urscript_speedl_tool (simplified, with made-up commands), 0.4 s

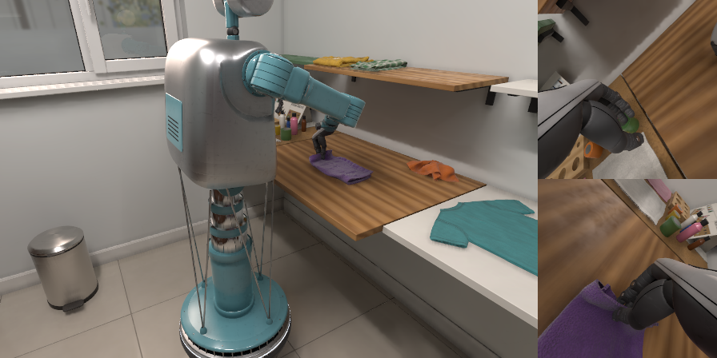R 214 519 1379, 8 98 -16, -41 18 89, 3, tips 15 28 125, 21 47 124, 4 47 125. L 15 365 1590, 0 100 0, -87 0 -50, 29, tips 15 -25 124, 21 -69 125, 4 -69 125. Base. Camera 1328, -1 41 91, 100 2 0

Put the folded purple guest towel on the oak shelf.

right: speedl(in_tool([0.001, -0.005, -0.033, -0.12, 0.01, 0.00]), a=5)
right: rq_move(255)
right: set_thumb([0.000, 0.003, -0.001])
right: set_index([0.000, 0.000, 0.000])
right: set_middle([0.000, 0.000, 0.000])
left: speedl(in_tool([0.000, 0.000, 0.000, 0.00, 0.00, 0.00]), a=5)
left: rq_move(178)
left: set_thumb([0.000, 0.000, 0.000])
left: set_index([0.000, 0.000, 0.000])
left: set_middle([0.000, 0.000, 0.000])
set_base([0.000, 0.000, 0.000])
